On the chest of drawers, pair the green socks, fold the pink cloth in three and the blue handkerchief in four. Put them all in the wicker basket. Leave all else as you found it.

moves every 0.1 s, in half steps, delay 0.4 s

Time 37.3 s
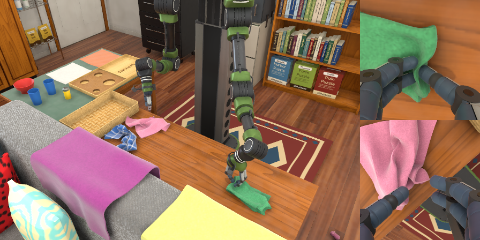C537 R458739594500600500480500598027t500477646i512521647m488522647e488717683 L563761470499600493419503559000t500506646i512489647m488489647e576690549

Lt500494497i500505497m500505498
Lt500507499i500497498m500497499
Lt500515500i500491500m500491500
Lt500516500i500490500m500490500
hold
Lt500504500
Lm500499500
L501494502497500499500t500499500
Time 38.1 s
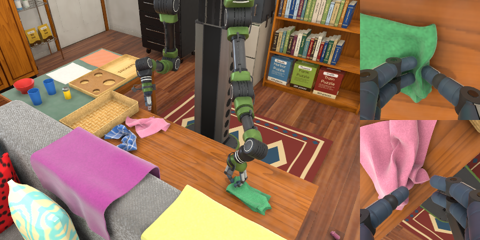C537 R458739594500600500480500598027t500477646i512521647m488522647e488717683 L563761470499600493419503559009t500513645i512486646m488486646e576689549

R493500507 L499478503487500501500
R485498514 L497456507473500503500
R472498523 L481432522465498505500
R464498530 L464418540467494507500
R462498529 L434432561479488508500
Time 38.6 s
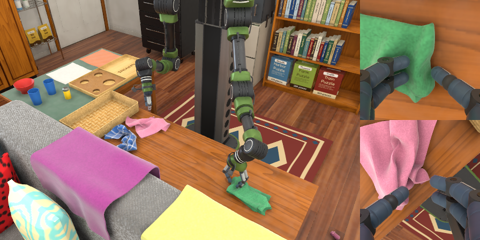C537 R458739594500600500480500598027t500477646i512521647m488522647e488717683 L563760470499600492419504559026t500522645i512479646m488479646e576690549

R467500526 L412456575494484509500
R473500522 L398482581510480508500
R477500519 L394492584522480505500
R478498518 L393496585531480500500
R478498518 L393498585534480497500
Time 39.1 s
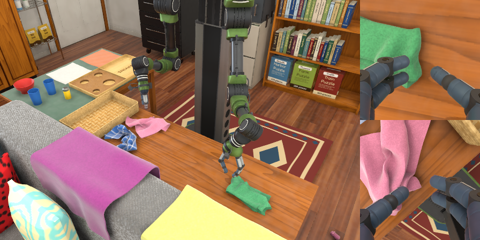C537 R451739599500600500480500598027t500477646i512521647m488522647e489717684 L554747477496596473416511552026t500522645i512479646m488479646e574705569

R478498518 L391498586528478496500
R478500518 L393500585521478499500
R478500518 L394498586512478500500
R478500518 L394498586506478501500
R477498517 L395498588503478501500
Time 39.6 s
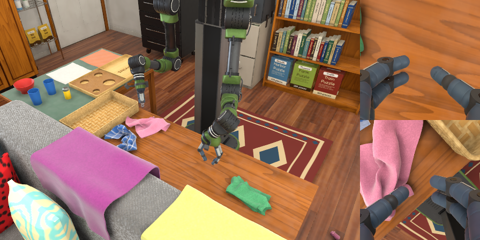C537 R446739602500600500480500598027t500477646i512521647m488522647e489716684 L531746495499600491408503540026t500522645i512479646m488479646e567708576

R477498517 L395500588501480502500
R477498517 L394500586501480502500
R478498518 L394500586502480503500
R478498518 L394498586502478503500
R478498518 L394498586502478503500
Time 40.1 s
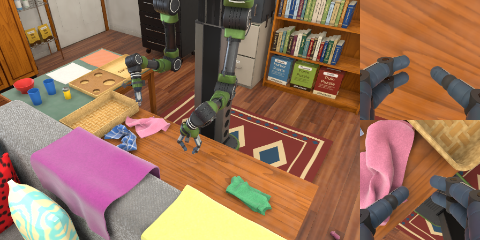C537 R442739605500600500480500598027t500477646i512521647m488522647e490716684 L511746511501600496404501526026t500522645i512479646m488479646e563711584

R478500518 L395498585501478502500
R479500516 L396500587501478502500
R477498517 L396500587501478502500
R480498517 L395500588501480502500
R478498518 L394500586501480502500
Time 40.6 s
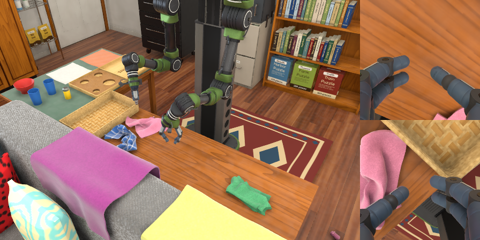C537 R437739609500600500480500598027t500477646i512521647m488522647e489717683 L486746531500600498400500510026t500522645i512479646m488479646e558713594

R478500518 L395502585501480502500
R473498522 L401510579501480502500
R468498525 L411520573501482502500
R467498526 L429530559501484502500
R468498525 L448534545501488502500
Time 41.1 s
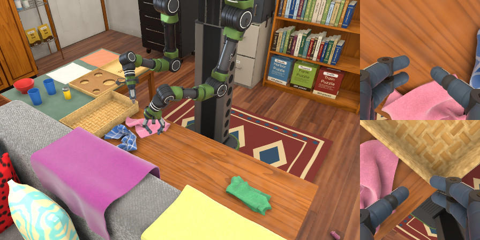C537 R432739613500600500480500598027t500477646i512521647m488522647e489717682 L464747549501600499400500494026t500522645i512479646m488479646e551712598

R478498518 L471526525
R489498509501500502500 L489514512
L498504504
hold
hold
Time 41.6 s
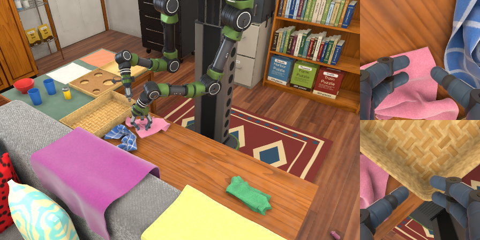C537 R426739617501600500480501598027t500477646i512521647m488522647e487717681 L450752561501600499401501484026t500522645i512479646m488479646e544710600

hold
hold
hold
L504498500
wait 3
L501516502t500505500i500496500m500495500
